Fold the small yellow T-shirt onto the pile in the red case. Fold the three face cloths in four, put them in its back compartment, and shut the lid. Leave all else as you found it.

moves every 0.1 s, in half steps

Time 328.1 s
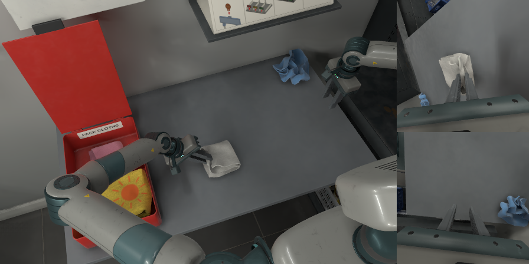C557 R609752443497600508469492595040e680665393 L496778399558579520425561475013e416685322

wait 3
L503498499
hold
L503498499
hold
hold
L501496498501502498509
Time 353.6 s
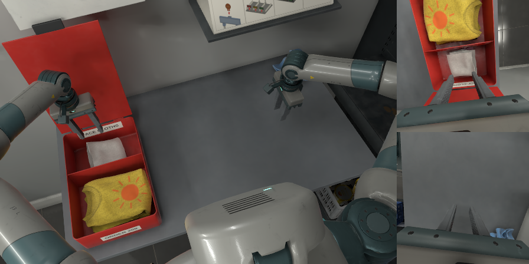C557 R562752431498600508469492595040e634665381 L395741406507600502405507469057e375651324

B503465500
B503452499
L510494501 B504443498
B505438498
B505439499
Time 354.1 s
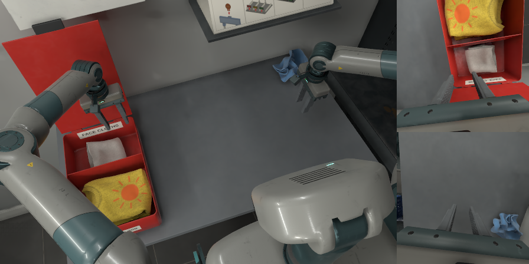C557 R587752440497600508470492595040e658665389 L420740416507600502405507469057e398651334

B505443499
B504452499
B503464499
B501478499
hold
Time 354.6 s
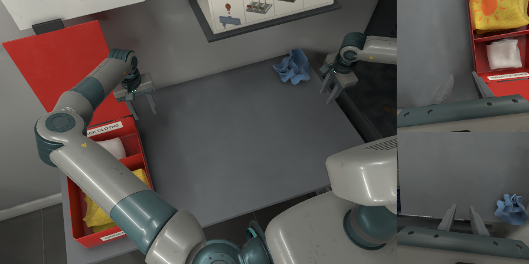C557 R608752449497600508470492595040e679665398 L441740425506600502405507470057e419651342

hold
hold
hold
hold
hold
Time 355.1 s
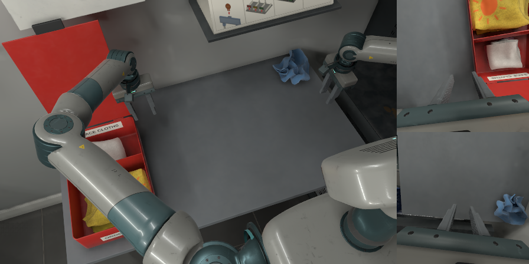C557 R608752448498600508470492595040e679665397 L440741425507600502405507470057e419651342

hold
hold
hold
R489498507504504499500 L511496493500494494500
R481500521508508496497 L524490489499486489497
